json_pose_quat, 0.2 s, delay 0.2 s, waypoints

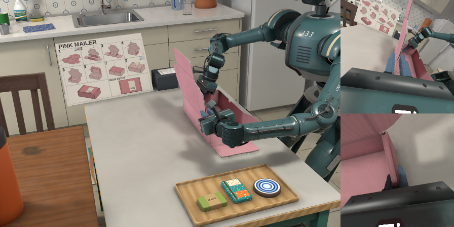R 503 -127 823, 39 0 -92, 1 -100 1, 9. L 586 196 942, 3 -99 -11, -98 -5 18, 13. Base. Camera 1000 1309 1515, -22 -87 -43, -96 27 -4
{"right": {"position": [0.503, -0.127, 0.823], "rotation": [0.003, 0.980, 0.005, 0.199], "gripper": 0.009}, "left": {"position": [0.586, 0.196, 0.942], "rotation": [0.507, 0.578, -0.468, 0.435], "gripper": 0.013}, "base": [0.000, 0.000, 0.000]}

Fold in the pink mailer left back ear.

{"right": {"position": [0.502, -0.128, 0.819], "rotation": [0.003, 0.980, 0.006, 0.197], "gripper": 0.004}, "left": {"position": [0.600, 0.196, 0.913], "rotation": [0.470, 0.683, -0.440, 0.345], "gripper": 0.000}}
